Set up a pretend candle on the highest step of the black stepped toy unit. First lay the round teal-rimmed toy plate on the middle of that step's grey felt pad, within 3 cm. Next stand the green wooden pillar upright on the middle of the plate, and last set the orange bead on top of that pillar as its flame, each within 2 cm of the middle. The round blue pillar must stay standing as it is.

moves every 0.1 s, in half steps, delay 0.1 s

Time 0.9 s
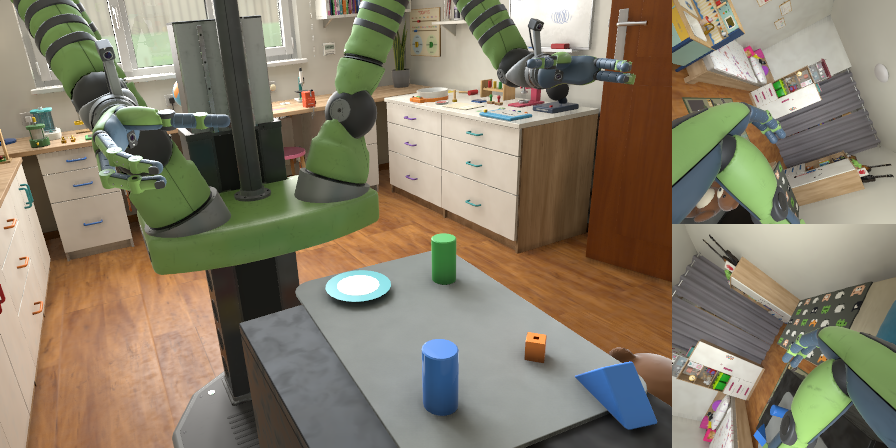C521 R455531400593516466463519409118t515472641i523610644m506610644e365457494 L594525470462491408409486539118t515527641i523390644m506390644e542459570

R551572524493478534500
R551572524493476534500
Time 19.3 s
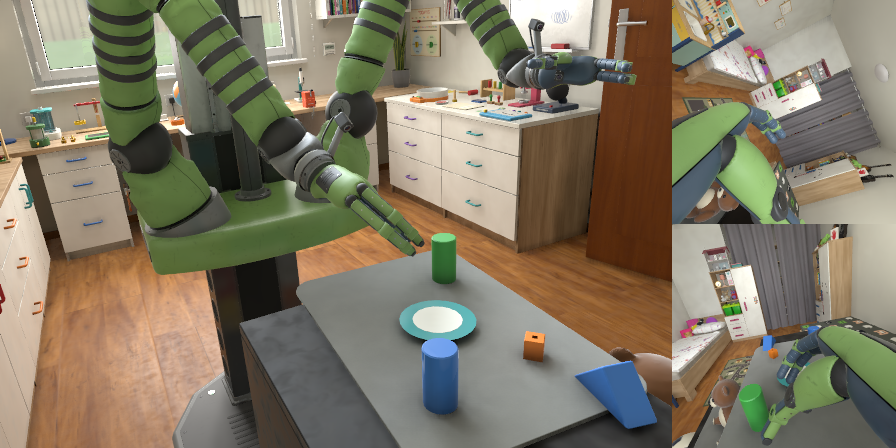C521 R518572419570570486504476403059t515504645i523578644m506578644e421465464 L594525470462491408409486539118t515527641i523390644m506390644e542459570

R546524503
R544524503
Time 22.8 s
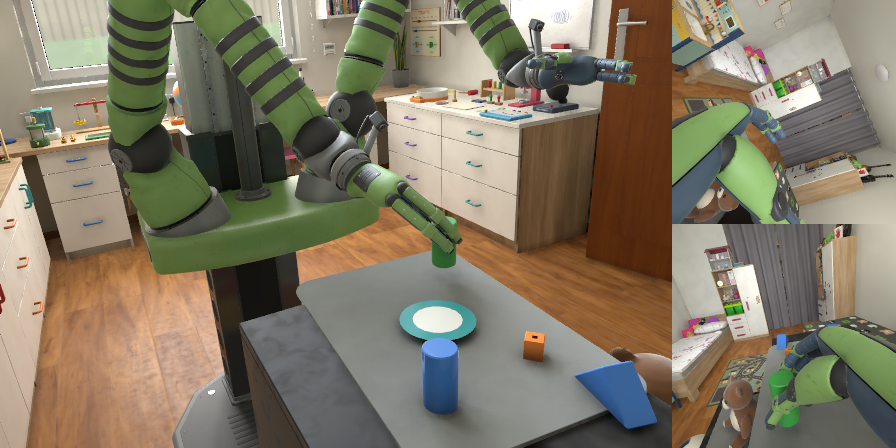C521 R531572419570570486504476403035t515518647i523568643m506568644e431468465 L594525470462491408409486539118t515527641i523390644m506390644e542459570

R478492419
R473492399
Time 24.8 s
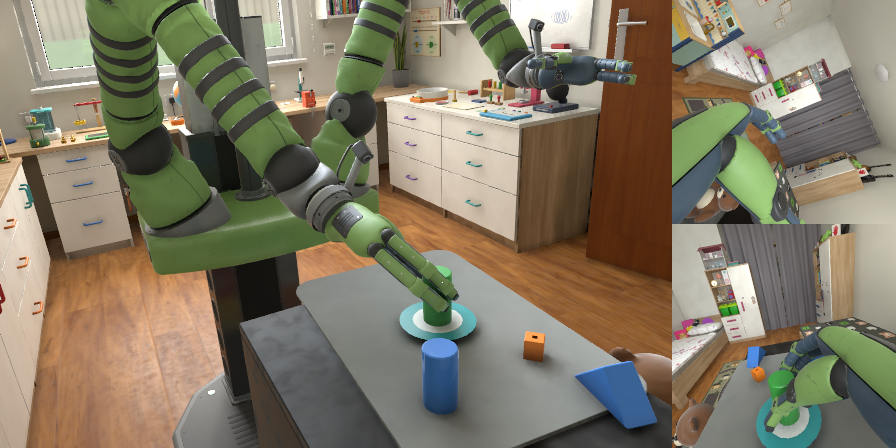C521 R523576390570570486504476403040t515515647i523570643m506571644e425475450 L594525470462491408409486539118t515527641i523390644m506390644e542459570

Ri500506501
Ri500504500m500504499
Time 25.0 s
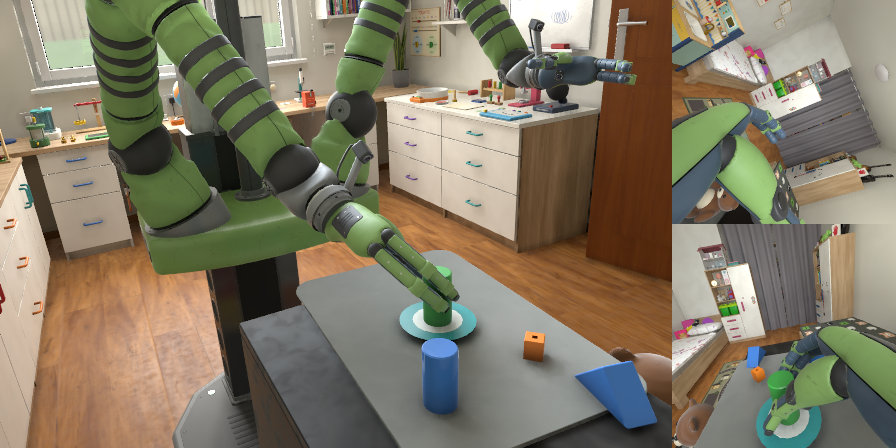C521 R523576390570570486504476403051t515509647i523575644m506575644e425475450 L594525470462491408409486539118t515527641i523390644m506390644e542459570

Rt500497499
R496488502
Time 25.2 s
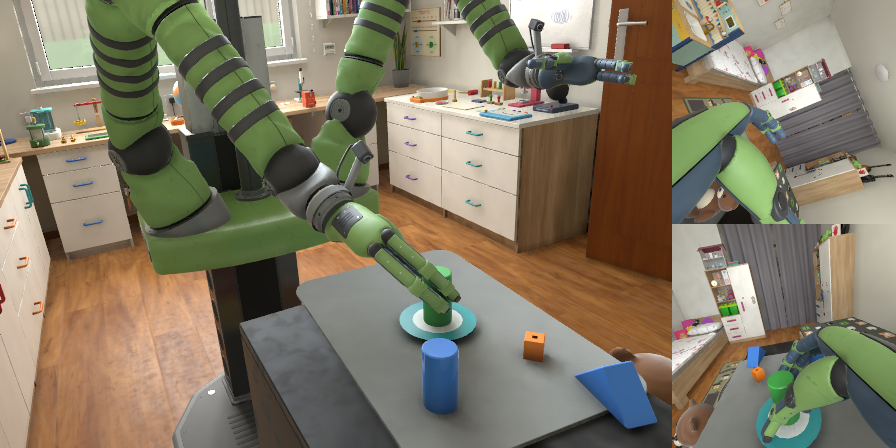C521 R523576390570570486504476403057t515505646i523577644m506577644e425475450 L594525470462491408409486539118t515527641i523390644m506390644e542459570

R496474500
R494450500
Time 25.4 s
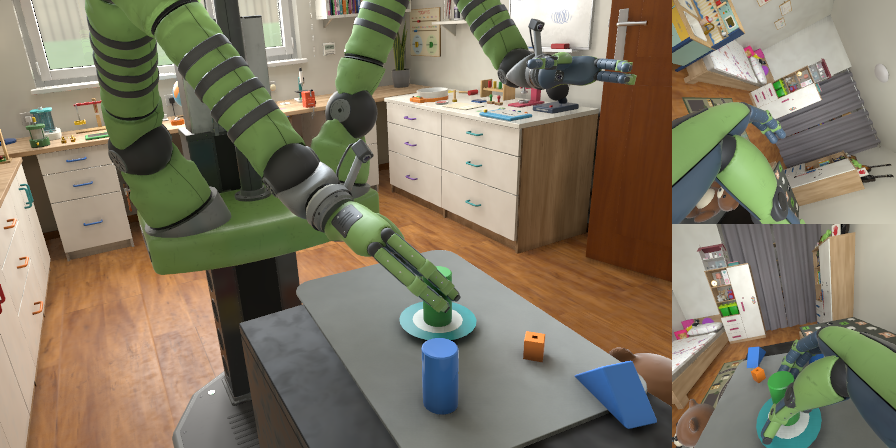C521 R523576390570570486504476403058t515504646i523577644m506577643e425475451 L594525470462491408409486539118t515527641i523390644m506390644e542459570

R494428498
R500408486500494500500t500505500i500495500m500496500
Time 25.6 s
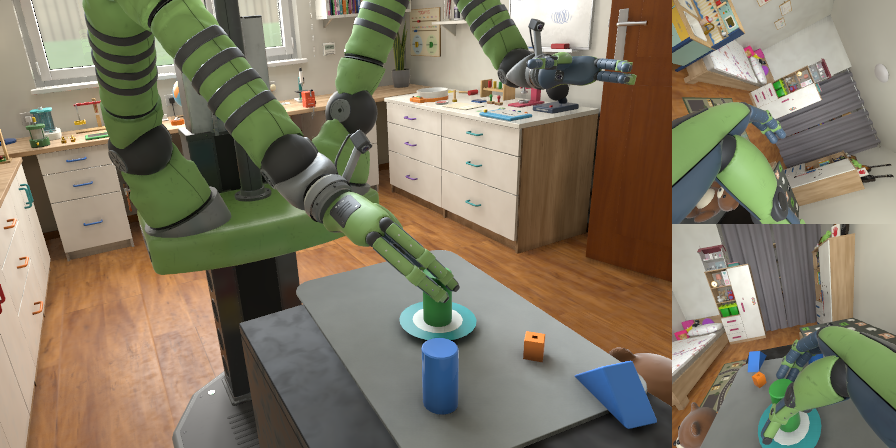C521 R523572390570570486504476403058t515504646i523577644m506577643e423473452 L594525470462491408409486539118t515527641i523390644m506390644e542459570

R509398468502484500500
R524408443502474498500t500505500i500495500m500496500
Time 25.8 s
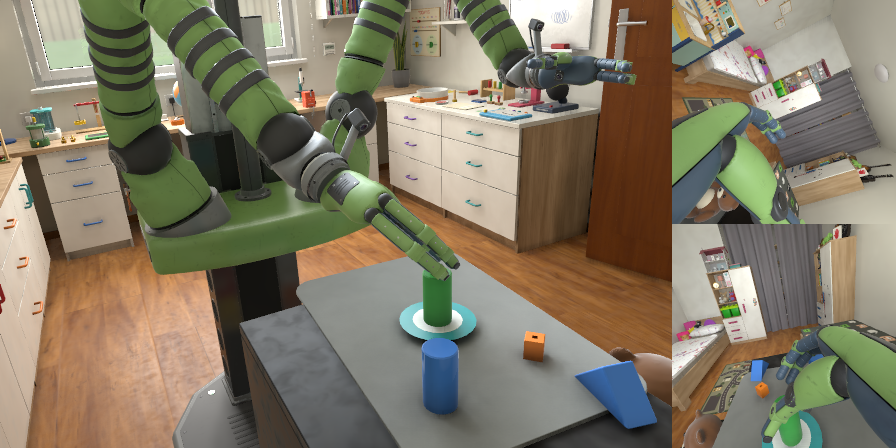C521 R523563389571570487505476403052t515508646i523574644m506575643e420470455 L594525470462491408409486539118t515527641i523390644m506390644e542459570

R540434419504466498500t500501500i500499500m500500501
R545486409504464498500t500505501i500497500m500498500
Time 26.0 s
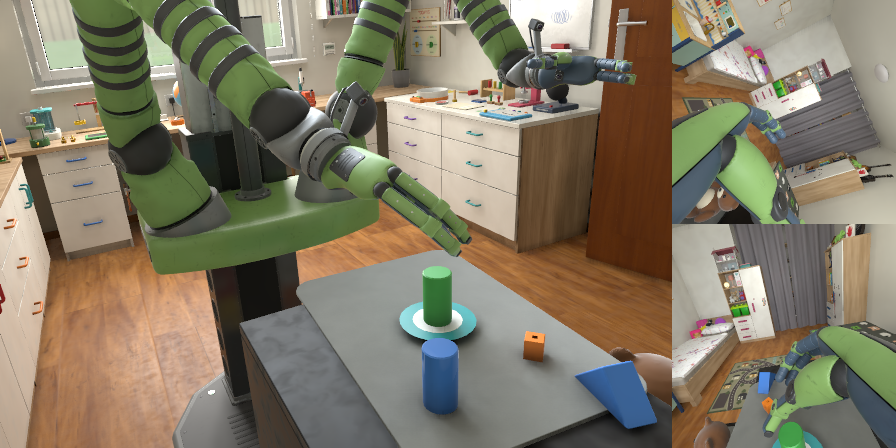C521 R526556384572569493513477404046t515511646i523572644m506573643e416469455 L594525470462491408409486539118t515527641i523390644m506390644e542459570

R539544413504466498500t499500500i500499500m500498500
R528586431502472496500t500502501i500499500m500499500
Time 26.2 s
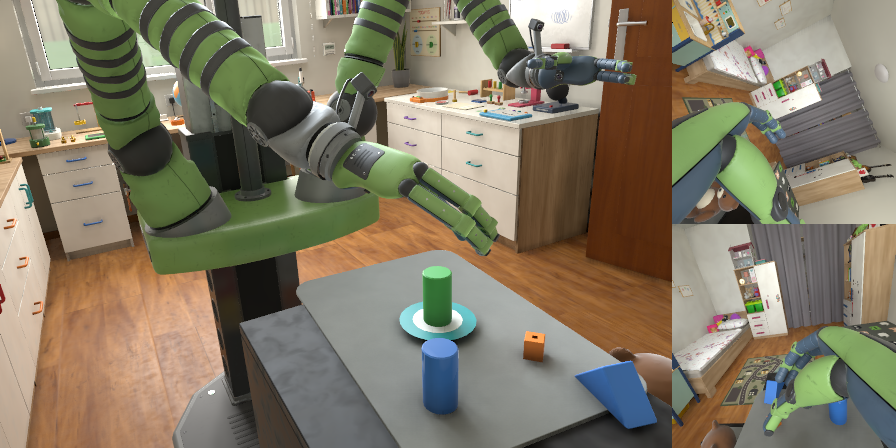C521 R531555377572570502524478405044t515513647i523571644m506573644e414474447 L594525470462491408409486539118t515527641i523390644m506390644e542459570

R518600447502480496500t500498499m500498500
R513590464502486496500
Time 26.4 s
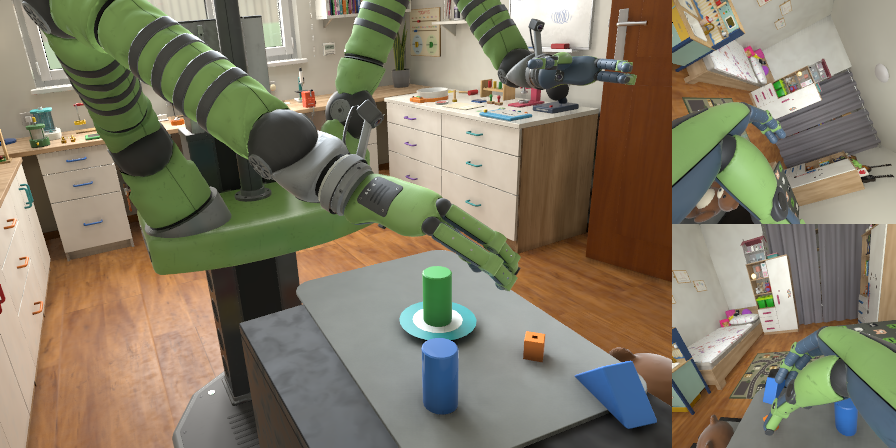C521 R533563371571569509532479407043t515513647i523570644m506572644e412485436 L594525470462491408409486539118t515527641i523390644m506390644e542459570

R509570478502490496500
R506546488t500499500
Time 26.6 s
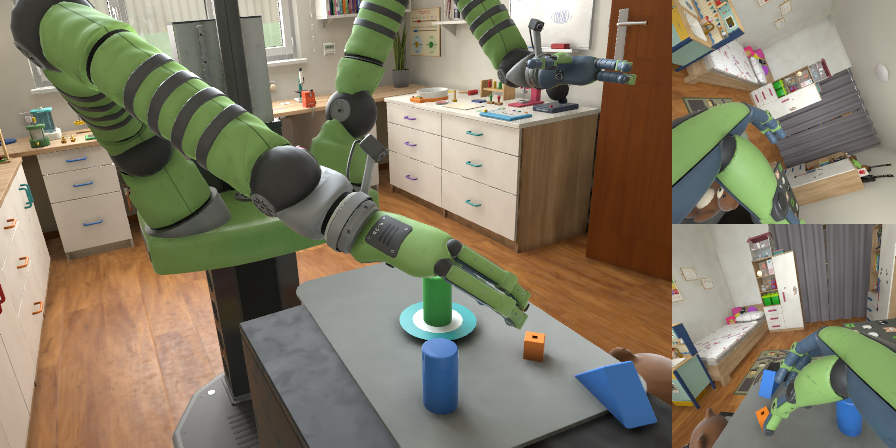C521 R534571368571569512535479409043t515512646i523570644m506571644e411495428 L594525470462491408409486539118t515527641i523390644m506390644e542459570

R502522496500496498500
hold
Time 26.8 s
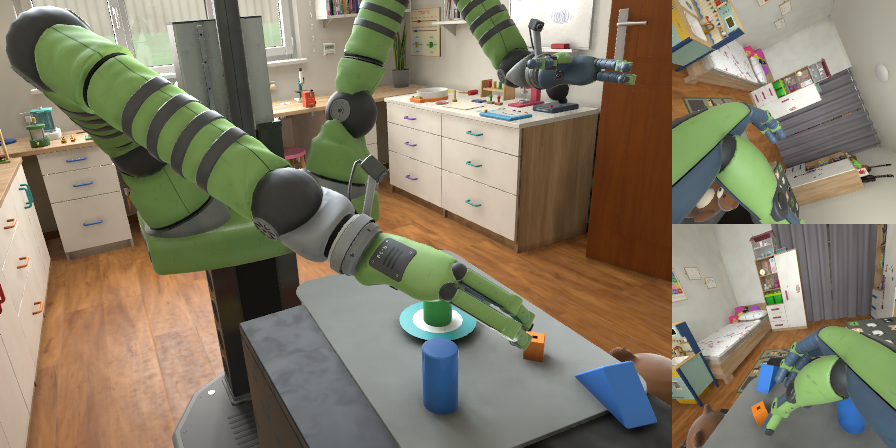C521 R535574367572568513536479409043t515512646i523570644m506570644e409501424 L594525470462491408409486539118t515527641i523390644m506390644e542459570

R498500500
hold
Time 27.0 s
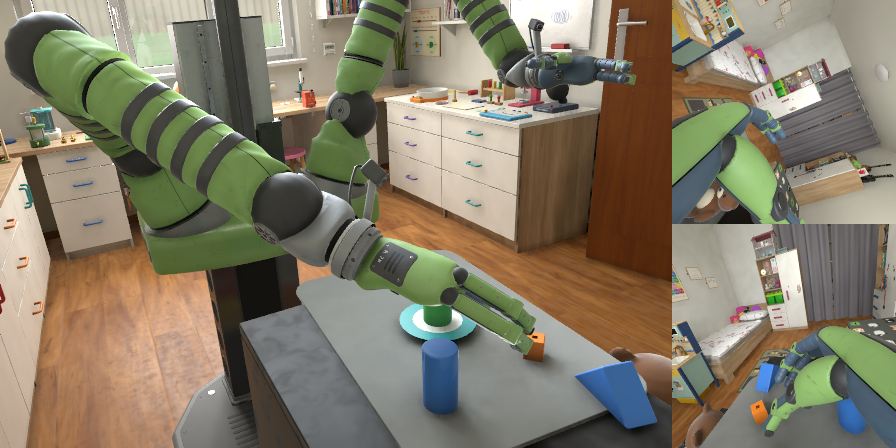C521 R535575367572568514537479409044t515511646i523570644m506570644e409502423 L594525470462491408409486539118t515527641i523390644m506390644e542459570

hold
R508506506t500502500i500499500
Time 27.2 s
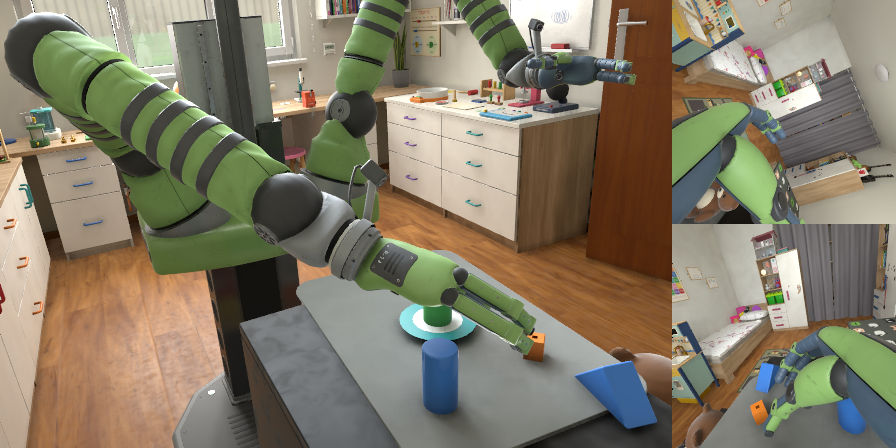C521 R535575367572568514537479409044t515511646i523570644m506570644e409502423 L594525470462491408409486539118t515527641i523390644m506390644e542459570

R518514509t500506501i500497500m500498500
R528524513t500502500i500499500m500499500
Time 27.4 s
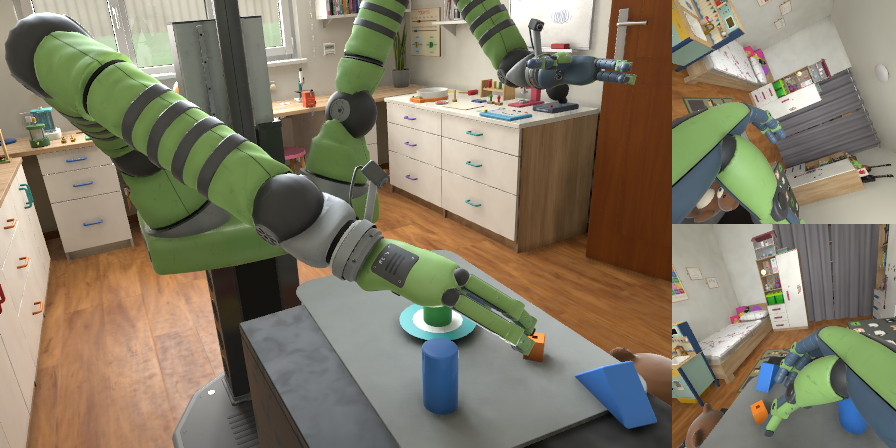C521 R536576367572568514537479409043t515512646i523570644m506570644e409503423 L594525470462491408409486539118t515527641i523390644m506390644e542459570

R534528513t500499500m500499500
R532528511
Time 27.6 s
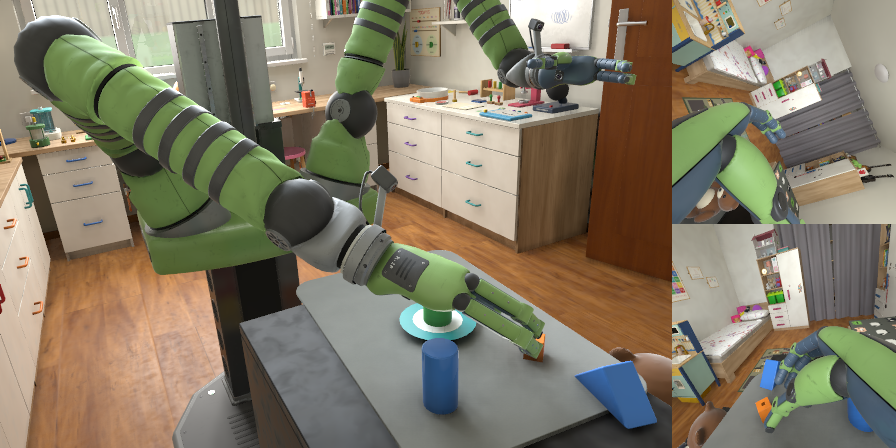C521 R538578368572568514537479409039t515514647i523568644m506569643e412504423 L594525470462491408409486539118t515527641i523390644m506390644e542459570

R528522511t500499500
R522520511
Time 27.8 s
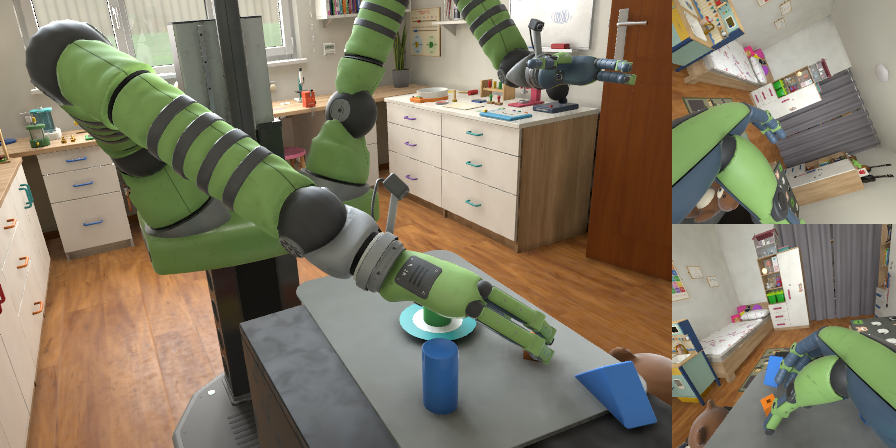C521 R541580369572568514537479409041t515513646i523569644m506569643e415505423 L594525470462491408409486539118t515527641i523390644m506390644e542459570

R518514509
R510510508
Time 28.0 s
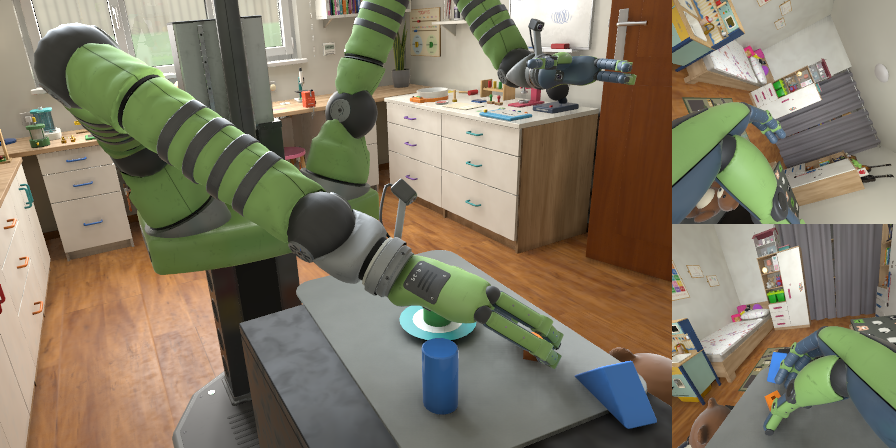C521 R543582370572568514537479409041t515513646i523569644m506569643e417506423 L594525470462491408409486539118t515527641i523390644m506390644e542459570

R504504504
hold
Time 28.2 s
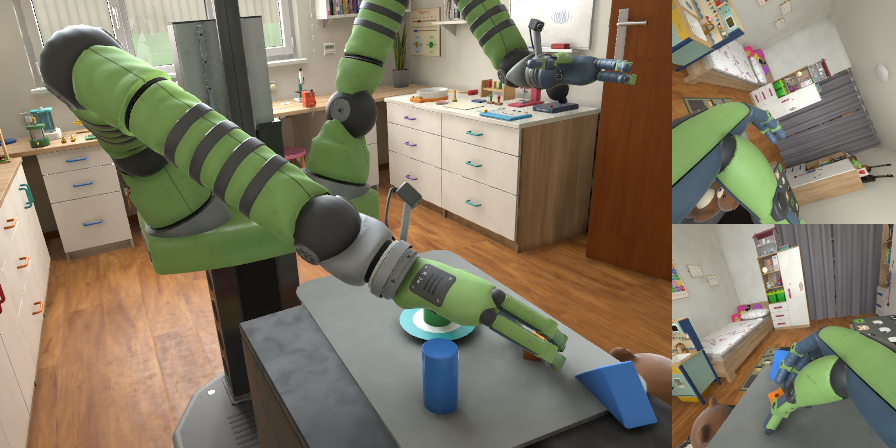C521 R545583370572568514537479409041t515513646i523569644m506569643e419507423 L594525470462491408409486539118t515527641i523390644m506390644e542459570

Rt500502500i500498500m500498500
Rt500505500i500495500m500495500
hold
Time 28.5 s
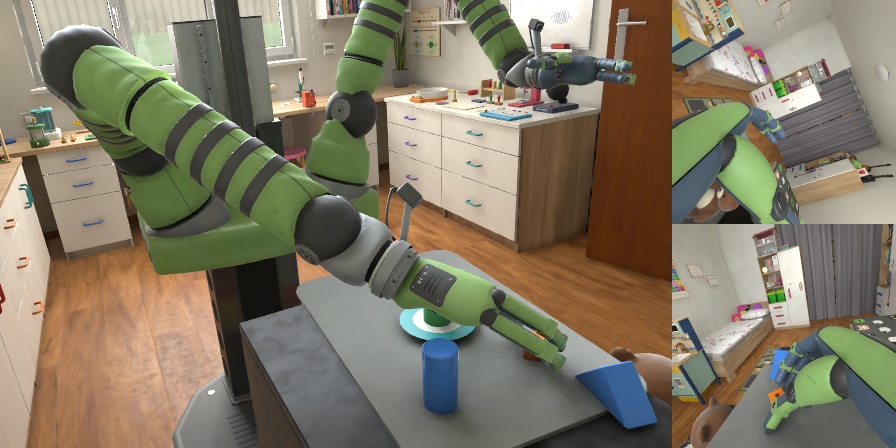C521 R545583370572568514537479409040t516513646i523568644m506568643e419507423 L594525470462491408409486539118t515527641i523390644m506390644e542459570

Rt499505500i500495500m500495500
Rt499505500i500495500m500495500
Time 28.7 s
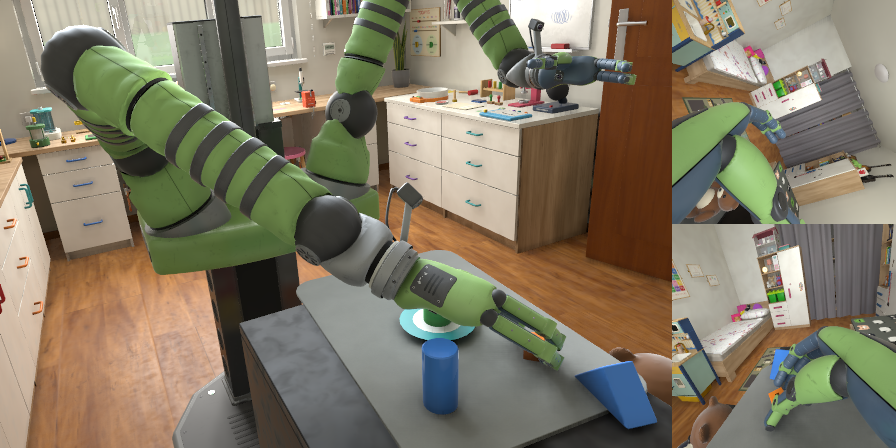C521 R545583371572568514537479409032t516517647i523564644m506565643e419507423 L594525470462491408409486539118t515527641i523390644m506390644e542459570

Rt499505500i500495500m500495500
Rt500505500i500495500m500495500
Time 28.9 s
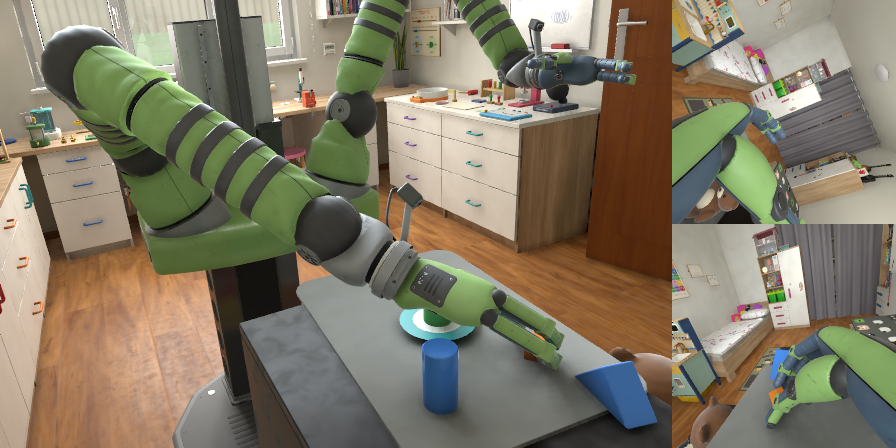C521 R545583371572568514537479409026t515520647i523561644m506561644e419507423 L594525470462491408409486539118t515527641i523390644m506390644e542459570

Rt500499500i499500500m500495500
Rt500503500i499498499m500500499
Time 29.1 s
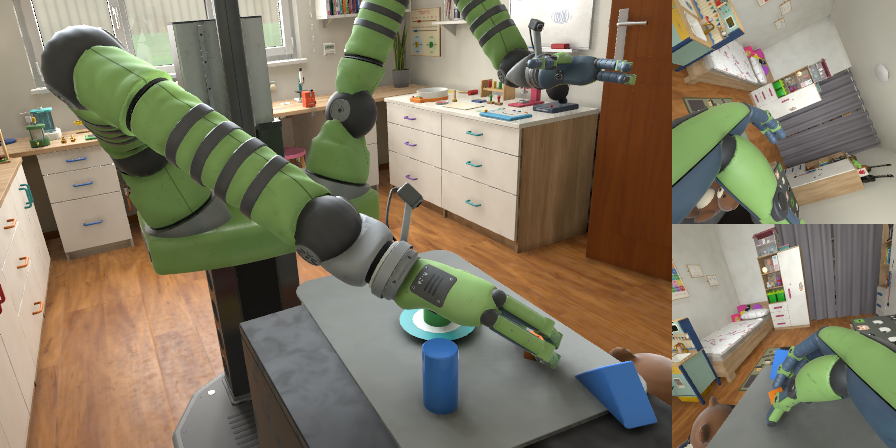C521 R545583371572568514537479409023t515521647i523560644m506559644e419507423 L594525470462491408409486539118t515527641i523390644m506390644e542459570

Rt500507500i499496498m500500499
R498496502t500508500m500500499
